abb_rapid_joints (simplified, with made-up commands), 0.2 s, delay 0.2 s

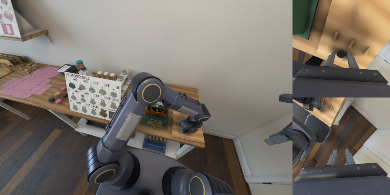R joints 4 -15 -14 98 -23 89 -59, 273 -409 281, 0 0 -100, 64 -77 0, 26. L joints -44 59 13 86 -28 56 94, 349 -171 32, 0 1 -100, 38 -93 -1, 39. Torso joints 498. Base. Camera 47 17 658, 63 16 -76, 24 -97 0
T_ROB_R: MoveAbsJ [3.8,-14.6,-14.0,98.4,-22.6,89.3,-58.5], v10, fine, tool0;
T_ROB_R: g_MoveTo 26.2;
T_ROB_L: MoveAbsJ [-43.6,58.8,12.8,86.4,-28.5,55.9,94.3], v10, fine, tool0;
T_ROB_L: g_MoveTo 39.3;
Set_torso [498.1];
Set_base [0.0,0.0,0.0];

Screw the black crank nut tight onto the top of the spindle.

T_ROB_L: MoveAbsJ [-43.5,59.2,12.6,86.5,-28.6,55.2,94.3], v10, fine, tool0;
T_ROB_L: g_MoveTo 0.3;
